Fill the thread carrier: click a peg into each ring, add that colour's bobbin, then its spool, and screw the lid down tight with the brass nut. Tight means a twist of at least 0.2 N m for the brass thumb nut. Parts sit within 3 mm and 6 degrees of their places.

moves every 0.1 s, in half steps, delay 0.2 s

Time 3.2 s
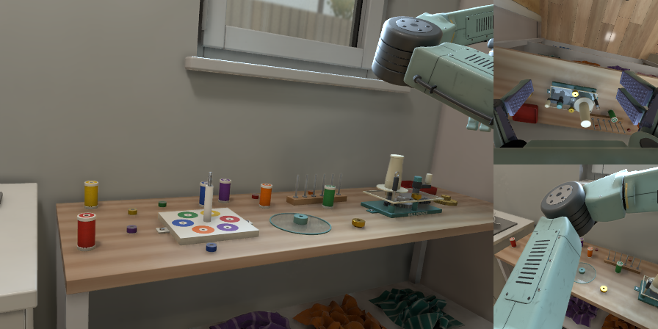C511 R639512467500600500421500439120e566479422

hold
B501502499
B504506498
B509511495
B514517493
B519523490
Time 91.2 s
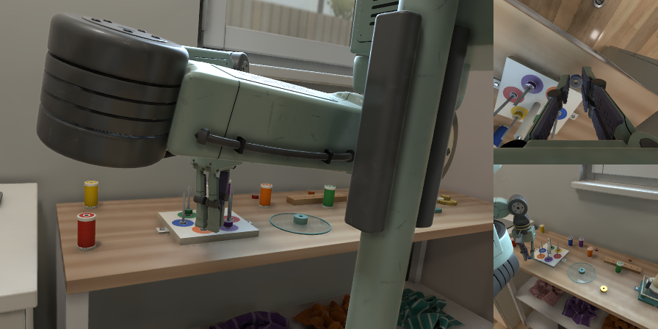C511 R490554413499600500445500416018e475504324

R445470579
R443490582
R448498576
R464510551
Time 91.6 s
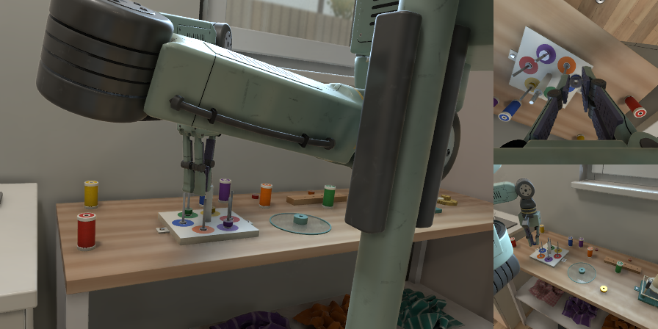C511 R481544426500600500445500416018e469497336

R481518528
R492518509
R497508503
hold
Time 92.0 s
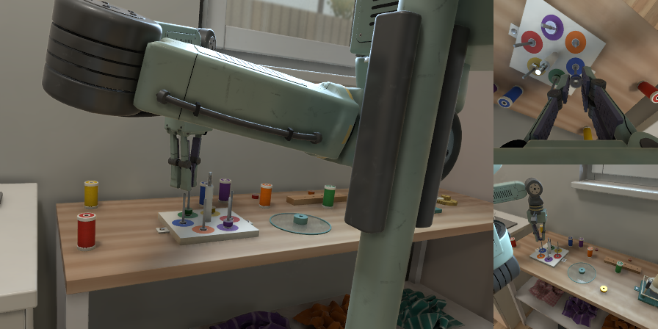C511 R475546435500600500445500416018e465497346

hold
R500508500
R500520500
R500536500
R500546500
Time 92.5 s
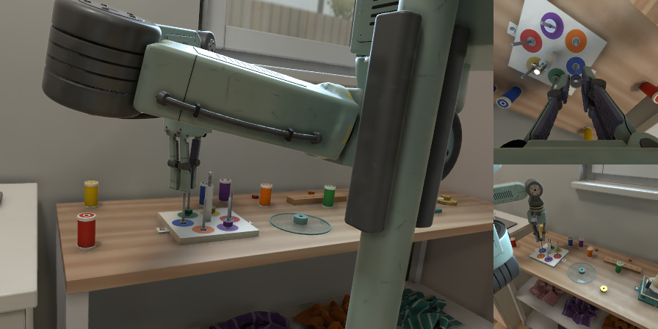C511 R475547435500600500445500416018e465497346

R500554500
R500556500
R500546500
R500530500
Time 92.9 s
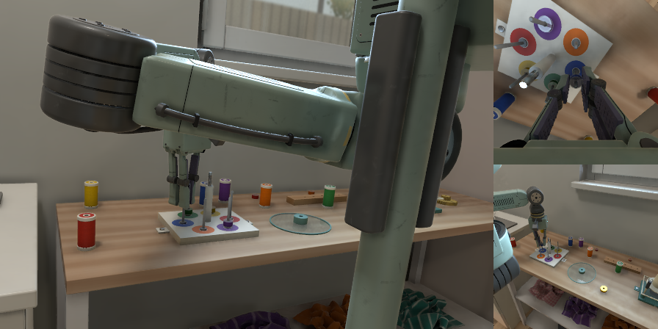C511 R475556436500600500445500416018e464502346

R500514500
hold
hold
R500502500500500500511
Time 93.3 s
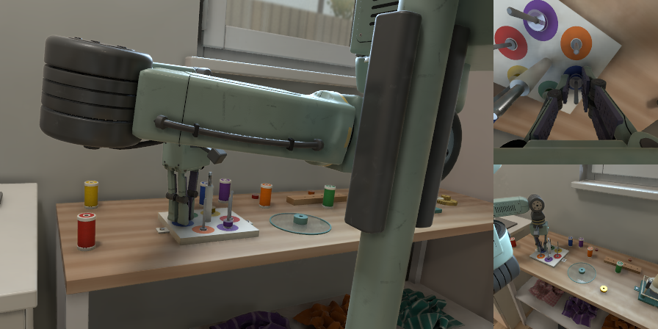C511 R475563436500600500445500416018e464505346

hold
hold
hold
hold
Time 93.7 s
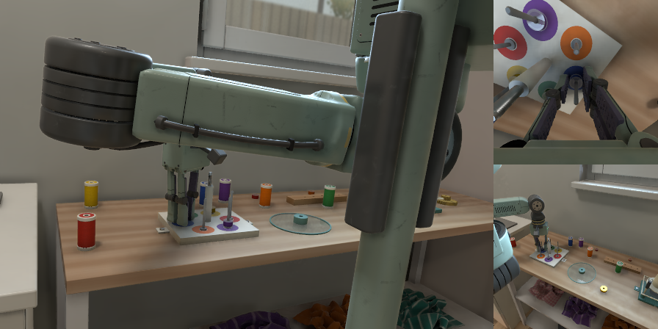C511 R475563436500600500445500416026e464505346

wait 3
R500474500
R500446500
R500414503
R501402511
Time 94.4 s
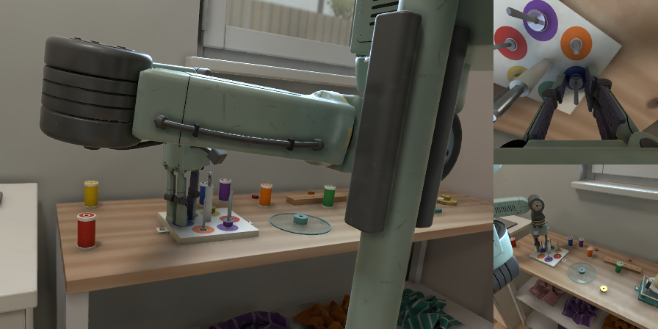C511 R475562436500600500445500416029e464505346

R503418542502502501500
R507448575503504505505
R520484599505504507500
R532508607506502508500
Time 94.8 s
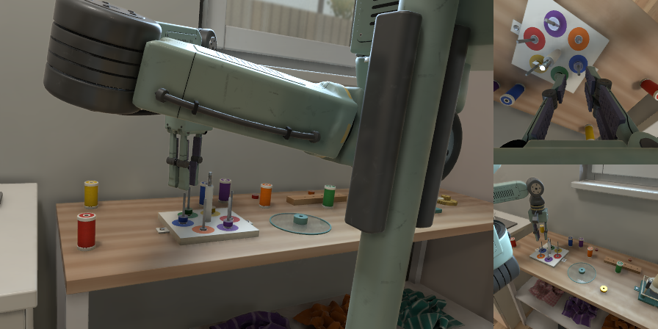C511 R475544439499600501445500417029e464496349

R547520606506502508500
R556522601508504509500
R564522597508504509500
R568522595508504509500
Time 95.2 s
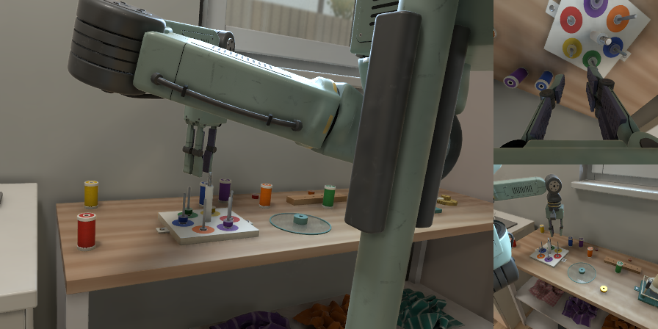C511 R481543459494600504443500418034e461492370

R570522591506504508500
R572522591506504508500
R572522591508504509500
R571522590508504509500
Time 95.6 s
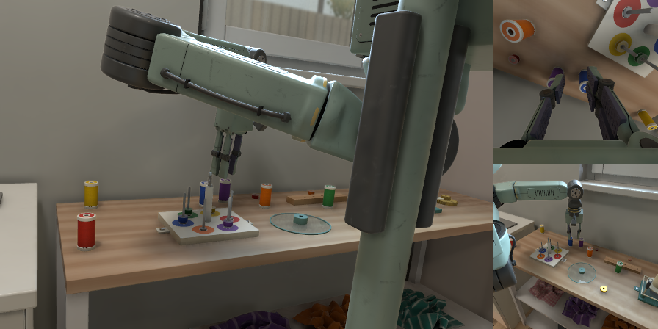C511 R495548479488599508441500419034e464491392

R566528583508504506500
R558534573506502505500
R536540547505502504500
R517540520
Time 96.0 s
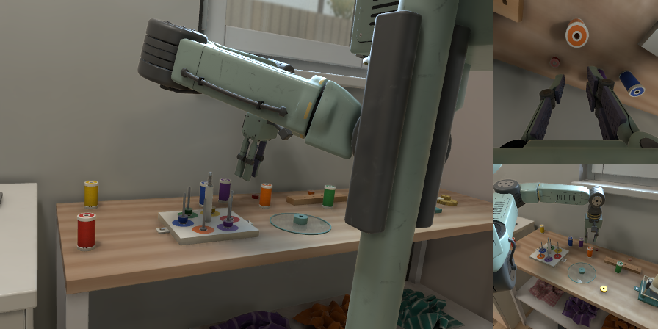C511 R509552497483598513439499421034e471491413

R503528505
hold
hold
hold
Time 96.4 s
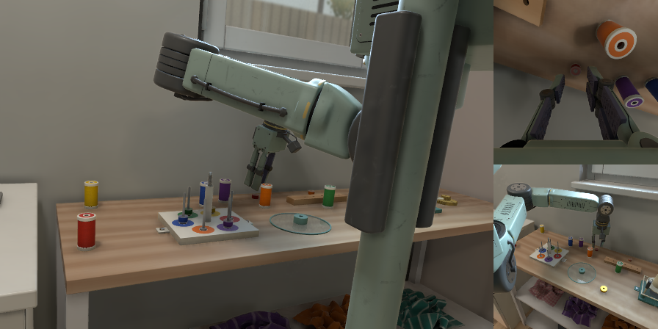C511 R514559503481597515438500422034e474494420

R498514499
R500528500
R501534498
R501528498
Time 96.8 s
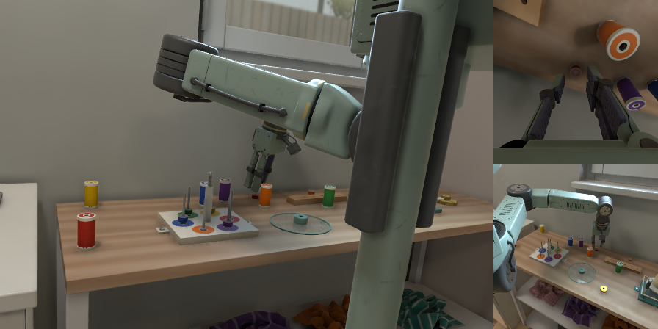C511 R514561503481597515438500422034e474494420

R500516500
R500508500
hold
R500500500500500500480
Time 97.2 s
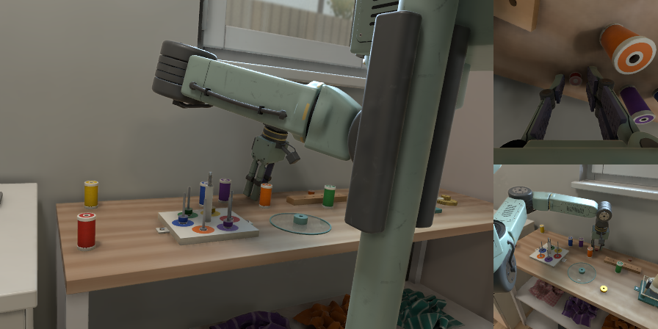C511 R514566503481597515438500422034e474497421

hold
hold
hold
hold
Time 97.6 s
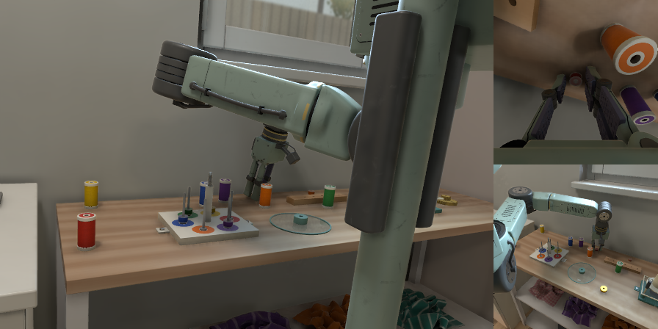C511 R514566503481597515438500422026e474497421

hold
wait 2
R500488500
R498472499
R498442493500498500500
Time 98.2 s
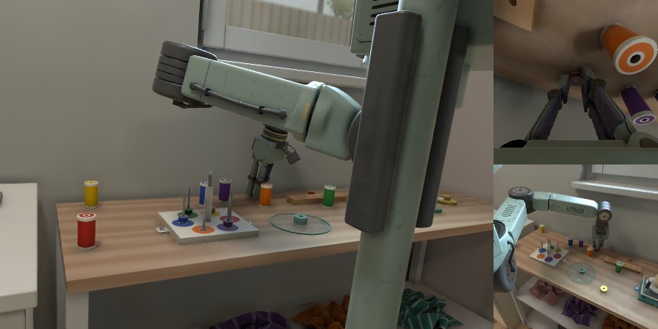C511 R514566503481597515438500422018e474497421

R496420483500496500500
R488418456500490500500
R480436425500484500500
R473464403498478499500
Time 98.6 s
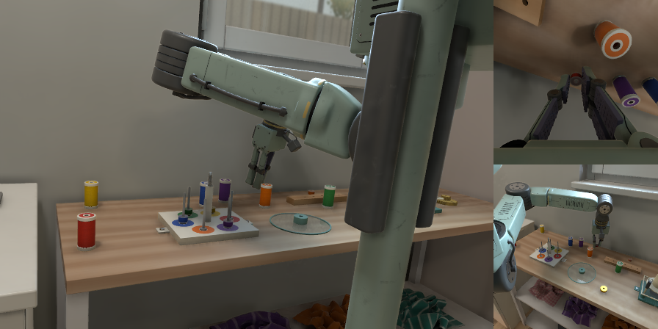C511 R514556502481597515439500421018e474492419

R470480393498476499500
R469490392497474500500
R470490390497474500500
R470490390497476500500
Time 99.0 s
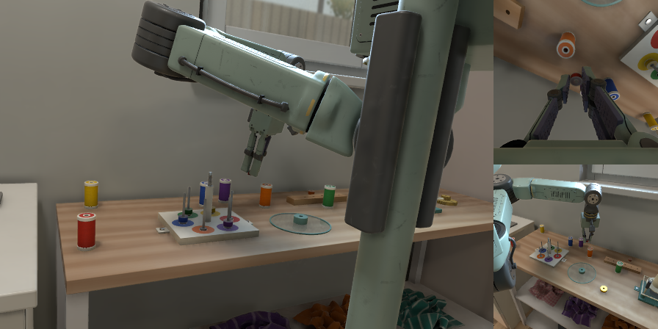C511 R509546484479597513450501413018e468485403

R469490389498476499500
R471492396498476499500e491500397
R474494404497478500500e496504407
R483506433499484502500
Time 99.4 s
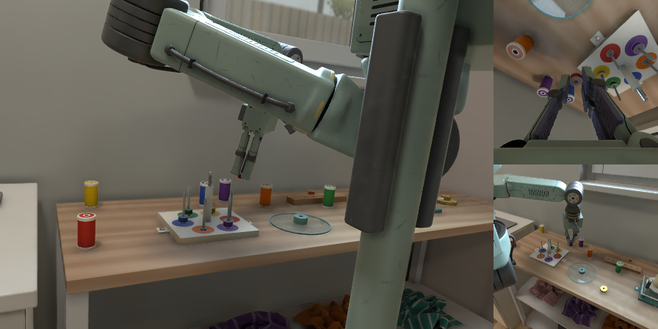C511 R503544462477597509465501406018e465482382

R491518461
R496518486498496499500
hold
hold
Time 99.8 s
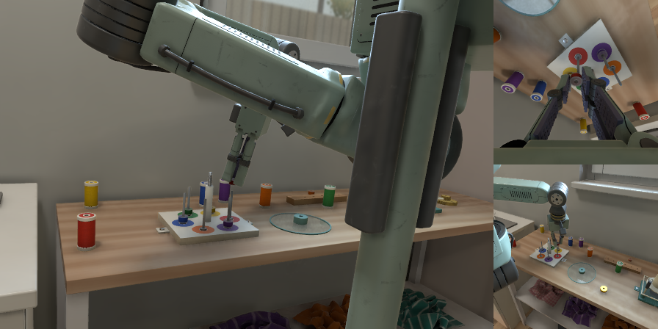C511 R499545447476597506476500403018e464484368

hold
R500508500
R500520500
R500534500
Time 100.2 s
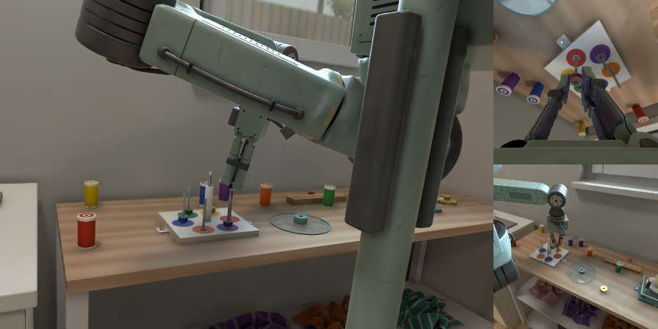C511 R499546447477597505477500403018e464484368

R500544500
R500554500
R500558500
R500546500
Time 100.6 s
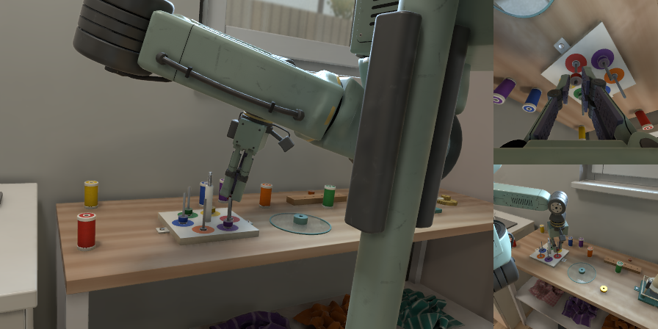C511 R499553447477597505477500403018e463486369

R501530498
R501514498
hold
hold
